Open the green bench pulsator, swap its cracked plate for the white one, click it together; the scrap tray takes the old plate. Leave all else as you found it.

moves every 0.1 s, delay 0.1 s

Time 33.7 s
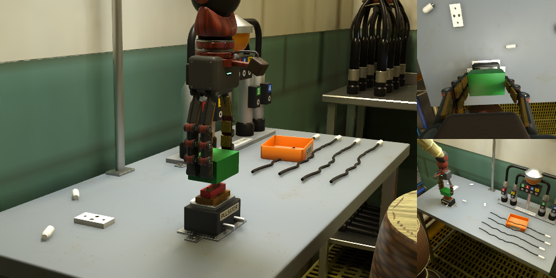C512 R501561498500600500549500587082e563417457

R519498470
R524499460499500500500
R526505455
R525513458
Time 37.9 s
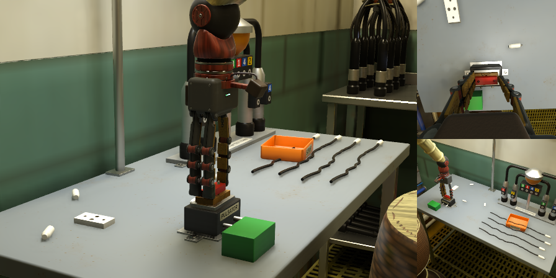C512 R501570498500600500548500588059e558421460

R501499500
hold
hold
hold
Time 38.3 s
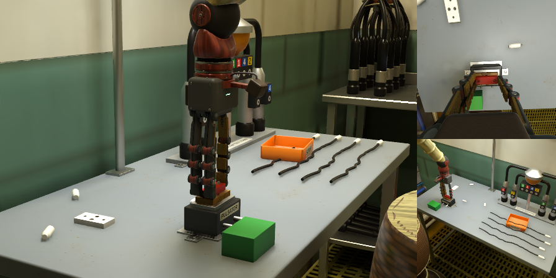C512 R501570498500600500548500588055e558421461

hold
R501498500
R501492500
R501485500
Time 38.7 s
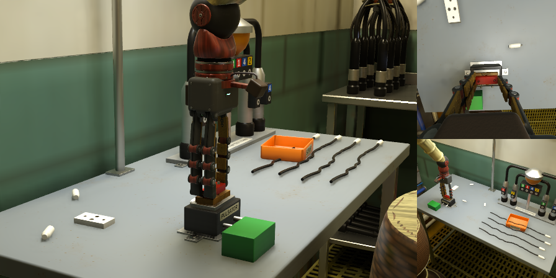C512 R501570498500600500548500588055e558421460

R501480500
R502481501
R501488501
R501495500
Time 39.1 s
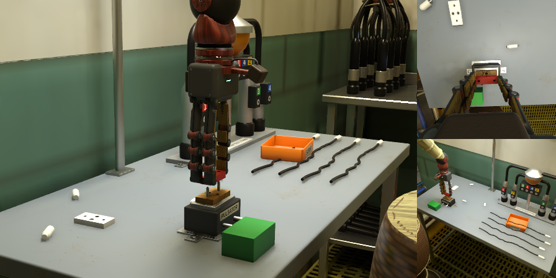C512 R501563498500600500548500588055e562418458

hold
hold
R510498502
R521498504
